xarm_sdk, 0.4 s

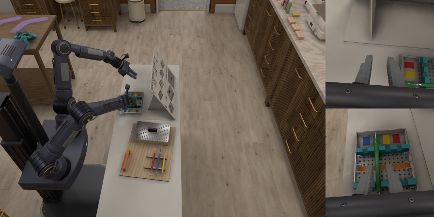R 440 325 59, 3 73 -69, 100 -3 1, 22. L 460 517 107, 71 -1 -71, -1 -100 0, 25. Base. Camera 688 -910 1306, -2 68 -73, 100 1 -1
right.set_servo_cartesian([439.7, 325.4, 58.7, 179.4, -46.6, 88.8])
right.set_gripper_position(172)
left.set_servo_cartesian([460.4, 516.9, 107.0, -179.8, -45.0, -1.0])
left.set_gripper_position(194)
base.move(0.0, 0.0, 0.0)

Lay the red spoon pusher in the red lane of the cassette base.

right.set_servo_cartesian([473.0, 220.9, 78.2, 179.5, -46.6, 87.8])
left.set_servo_cartesian([460.8, 516.4, 107.0, -179.7, -45.0, -1.1])
base.move(0.0, -0.1, 0.0)
